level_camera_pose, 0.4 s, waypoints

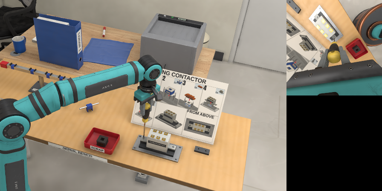R 68 1012 1150, 1 100 1, -72 1 -69, 31. Camera 1230, 4 63 78, 100 -6 0
R517753537501600501428501431031

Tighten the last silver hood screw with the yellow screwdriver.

R517754538500600500520500402022
